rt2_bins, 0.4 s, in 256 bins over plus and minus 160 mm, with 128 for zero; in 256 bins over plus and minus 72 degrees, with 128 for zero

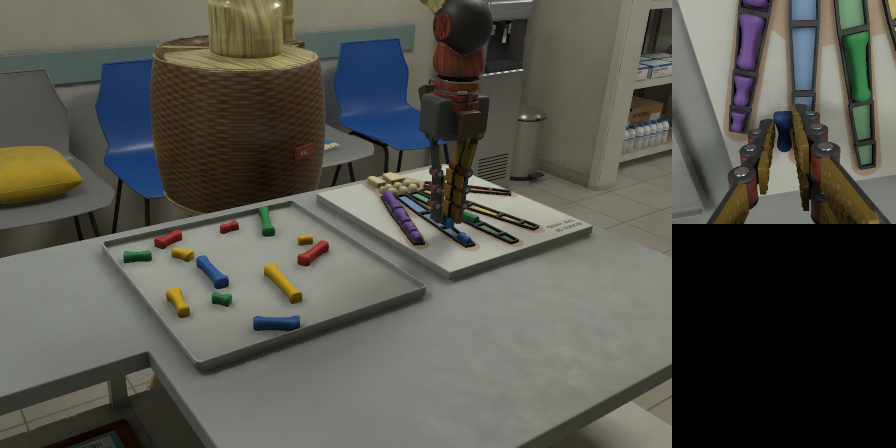R 658 -184 884, 0 -1 -100, 45 90 -1, 16. Base. Camera 1137 -1062 1289, -57 72 -40, 78 63 2

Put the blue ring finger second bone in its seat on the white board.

0 130 143 124 128 128 127 255 128 128 128
